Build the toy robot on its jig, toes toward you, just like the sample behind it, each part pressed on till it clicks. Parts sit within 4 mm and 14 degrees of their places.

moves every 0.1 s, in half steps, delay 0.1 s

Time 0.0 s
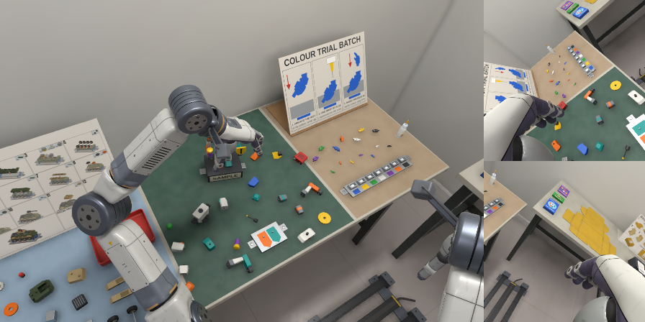C552 R598639305500600500587500549096t515488623i521606624m504606625r487607622l472604602e560645234 L505659374500600500413500451096t515512623i521394624m504394625r487393622l472396602e429668342

hold
B501500502
B502500507
B505500513
B507500520
B510500527
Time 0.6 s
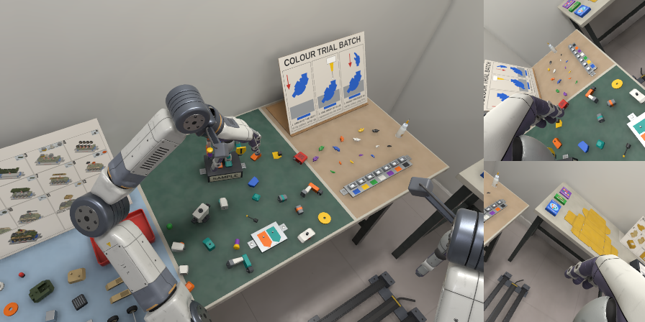C552 R597639308500600500586500551096t515488623i521606624m504606625r487607622l472604602e560645235 L503659374500600500414500450096t515512623i521394624m504394625r487393622l472396602e428668341

B513500534
B516500540
B518499547
B521497552
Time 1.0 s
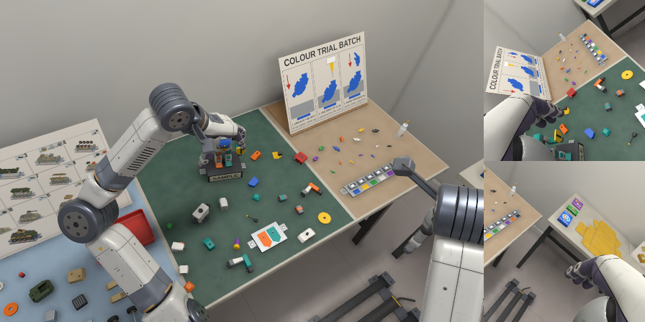C552 R594639321500600500581500559096t515488623i521606624m504606625r487607622l472604602e564645245 L493659378500600500419500441096t515512623i521394624m504394625r487393622l472396602e422668337

B524497557
B526496561
B528493567
B531492571
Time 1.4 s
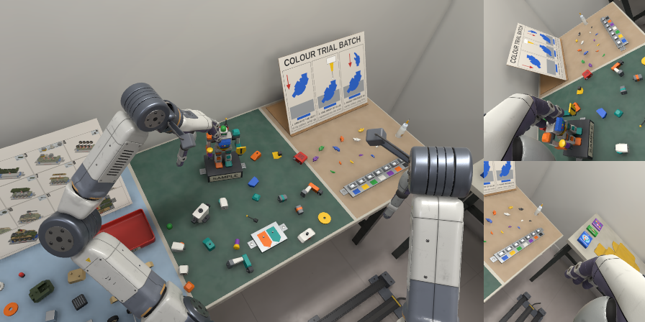C552 R587639341500600500570500571096t515488623i521606624m504606625r487607622l472604602e570645261 L478659380500600500430500429096t515512623i521394624m504394625r487393622l472396602e415668328

B533490574
B534486578
B535484581
B536481583
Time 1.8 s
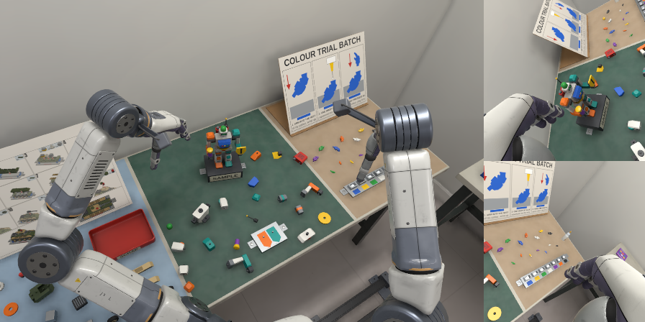C552 R575639364500600500553500585096t515488623i521606624m504606625r487607622l472604602e577645283 L461659379500600500447500415096t515512623i521394624m504394625r487393622l472396602e410668314

B535478584
B535476585
B534474586
B531472585
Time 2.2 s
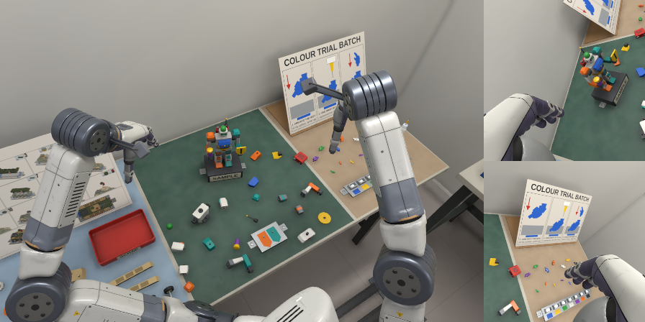C552 R560639384500600500530500596096t515488623i521606624m504606625r487607622l472604602e581645306 L445659369500600500470500405096t515512623i521394624m504394625r487393622l472396602e412668294

B529470586
B526469583
B524468582
B521468580
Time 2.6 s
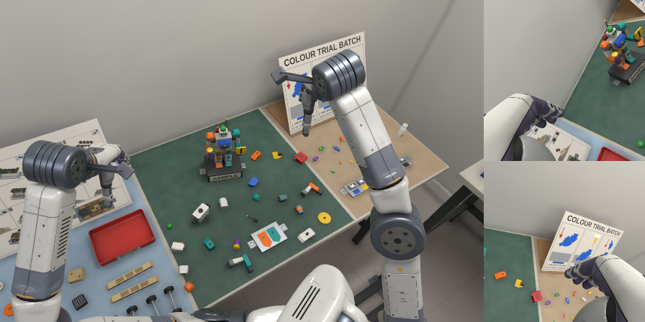C552 R542639396500600500505500600096t515488623i521606624m504606625r487607622l472604602e583645325 L435659353500600500495500400096t515512623i521394624m504394625r487393622l472396602e422668272

B517469576
B515470574
B512472569
B509474565
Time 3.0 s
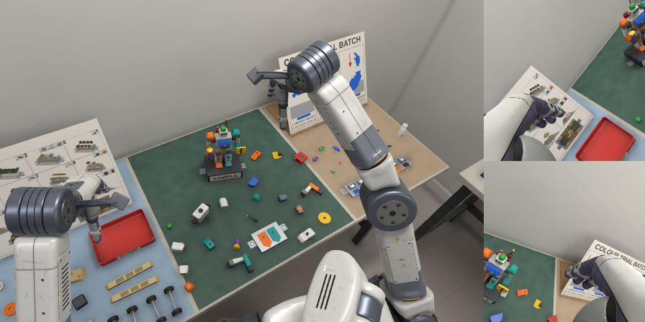C552 R526639399500600500481500598096t515488623i521606624m504606625r487607622l472604602e582645340 L432659332500600500518500402096t515512623i521394624m504394625r487393622l472396602e438668250

B507476560
B506478556
B504481550
B502484543
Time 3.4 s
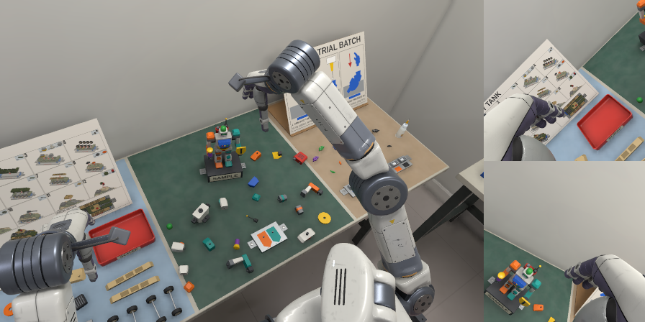C552 R513639396500600500464500593096t515488623i521606624m504606625r487607622l472604602e579645348 L432659313500600500536500407096t515512623i521394624m504394625r487393622l472396602e454668234

B502486538
B501488532
B500491525
B501494518
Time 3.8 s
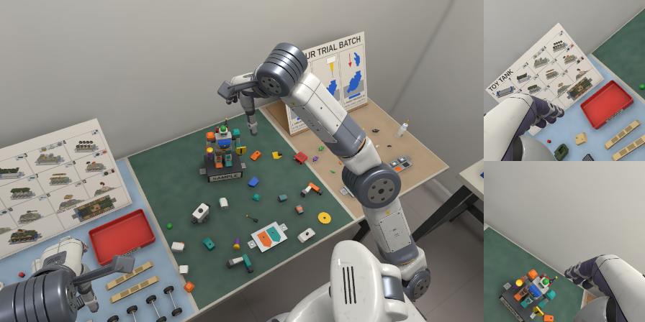C552 R505639391500600500453500588096t515488623i521606624m504606625r487607622l472604602e576645352 L435659300500600500547500412096t515512623i521394624m504394625r487393622l472396602e465668224

B501496511
hold
hold
hold
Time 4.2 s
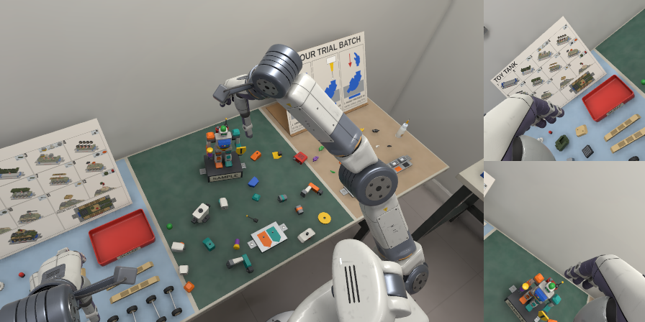C552 R503639390500600500450500586096t515488623i521606624m504606625r487607622l472604602e575645353 L436659296500600500550500413096t515512623i521394624m504394625r487393622l472396602e469668221

hold
hold
E492501
E471504
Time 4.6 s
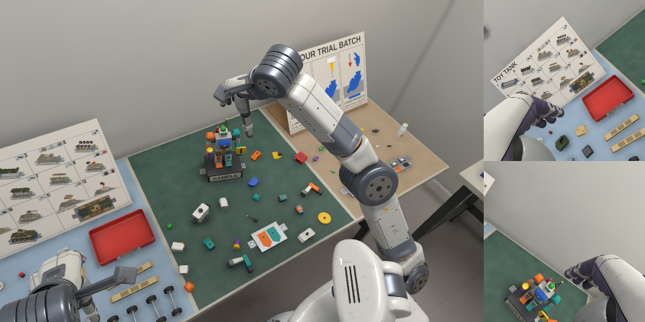C552 R503639390500600500450500587096t515488623i521606624m504606625r487607622l472604602e575645353 L436659296500600500550500413096t515512623i521394624m504394625r487393622l472396602e469668221

E439509
E405514
E378517
E365519
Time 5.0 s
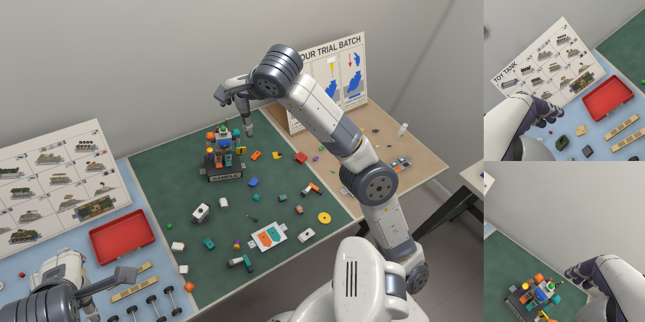C552 R503639390500600500450500587096t515488623i521606624m504606625r487607622l472604602e575645353 L436659296500600500550500413096t515512623i521394624m504394625r487393622l472396602e469668221

E365519
E379518
E408514
E444508
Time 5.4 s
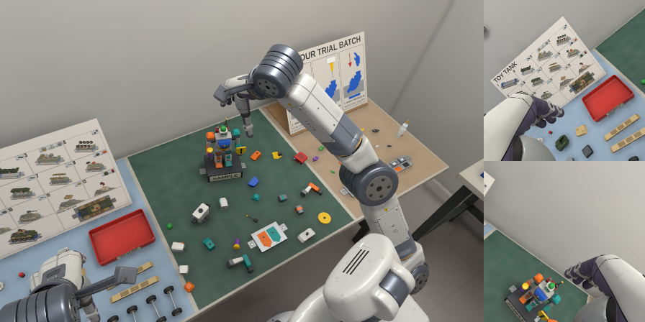C552 R503639390500600500450500587096t515488623i521606624m504606625r487607622l472604602e575645353 L436659296500600500550500413096t515512623i521394624m504394625r487393622l472396602e469668221

hold
hold
hold
hold
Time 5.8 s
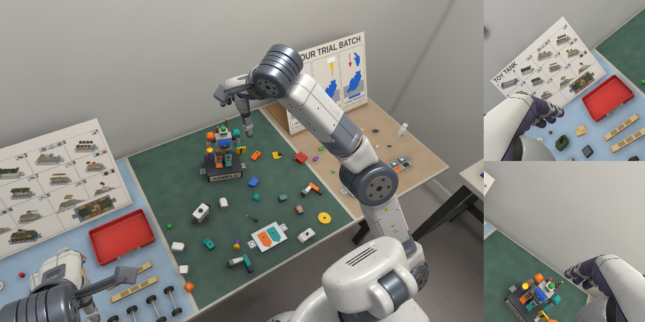C552 R503639390500600500450500587096t515488623i521606624m504606625r487607622l472604602e575645353 L436659296500600500550500413096t515512623i521394624m504394625r487393622l472396602e469668221

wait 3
R500496500e500496500 L500496500
R500490500e500490500 L500490500
R500484500e500484500 L500484500e500484500
R500478500e500476500 L500478500e500478500
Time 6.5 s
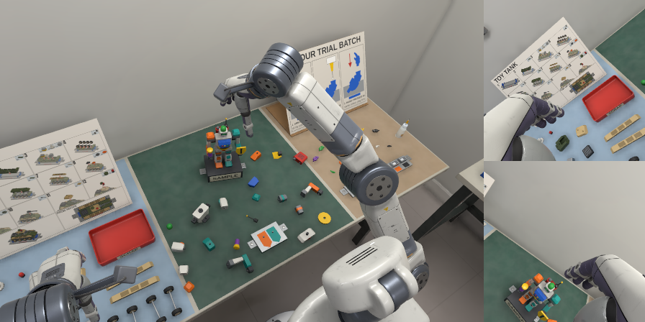C552 R503638390500600500450500587096t515488623i521606624m504606625r487607622l472604602e575644353 L436658296500600500550500413096t515512623i521394624m504394625r487393622l472396602e469667221

R500470500e502470501 L500472500e500472500
R500464500e502464501 L500464500e500464500
R500458500e497462498 L500458500e500460500
R500454500e485464494 L500454500e502456501
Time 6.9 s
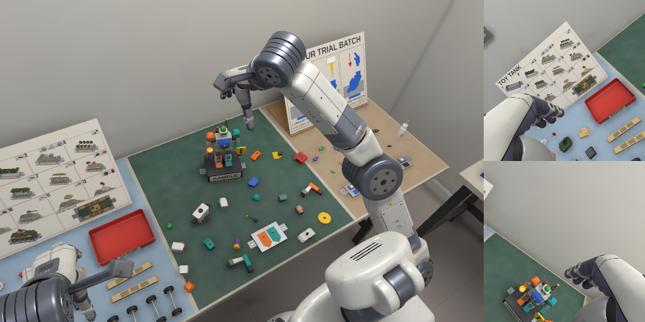C552 R503633390500600500450500586096t515488623i521606624m504606625r487607622l472604602e575638353 L436653296500600500550500413096t515512623i521394624m504394625r487393622l472396602e469661221

R500500500e514488508 L500500500e497498498
Re507514504 Le498520499
hold
hold
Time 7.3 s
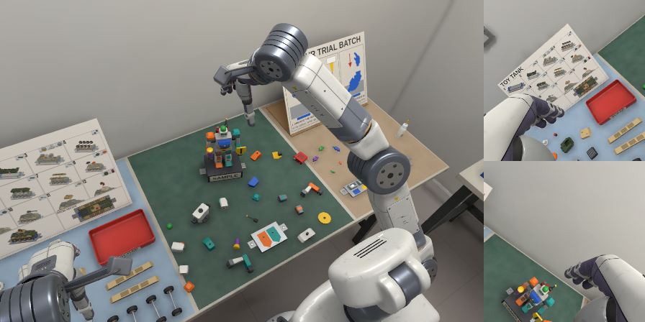C552 R503630390500600500450500587096t515488623i521606624m504606625r487607622l472604602e576636353 L436650296500600500550500413096t515512623i521394624m504394625r487393622l472396602e469659221

hold
hold
Lm500502500
Li498500500m500519499r500511501l500502501
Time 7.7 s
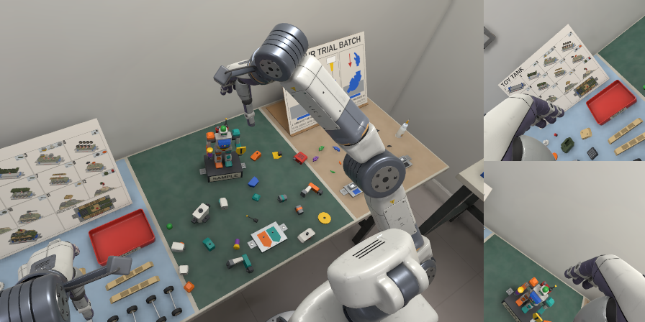C552 R503629390500600500450500587096t515488623i521606624m504606625r487607622l472604602e575636352 L436649296500600500550500413096t515512623i521394624m504394625r487393622l472396602e469658221

Li496500500m500544485r500542494l502524507
Li495500500m501555462r502563467l506554496
Lm502541456r503550448l507561468
Li498500500m502517469r502523457l505538455
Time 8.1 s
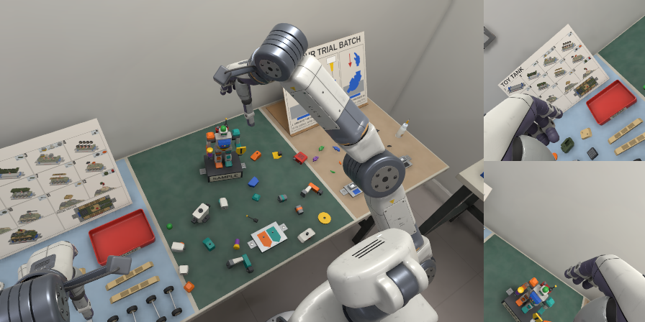C552 R503629390500600500450500587096t515488623i521606624m504606625r487607622l472604602e575636352 L436649296500600500550500413080t515512623i517394624m504439609r488438613l474424609e469658221

Lm501504488l501511465
Lm500501494l500500486
Lm500500496r500500498l501500497
Rm500498500 Lr500500498l501500498
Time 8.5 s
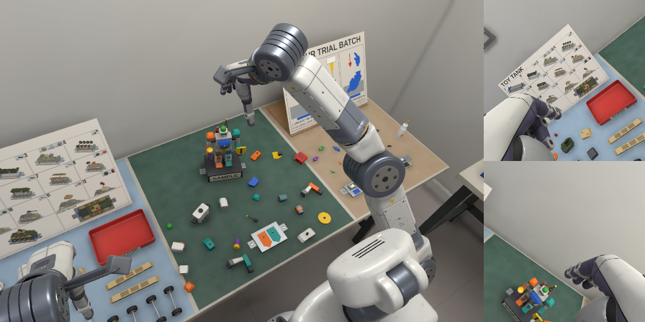C552 R503629390500600500450500587096t515488623i521606624m504606625r487607622l472604602e575636352 L436649296500600500550500413072t515512623i515395624m506457578r490461570l478462563e469658221

Ri498500500m500481499r500489501l500498501 Lr500500498
Ri496500500m500456485r500458494l502476507 Lm500500499r500500498l500500498
Ri495500500m502445462r502437467l506446496
Rm502459456r503450448l507439468 Lr500500499l500499499
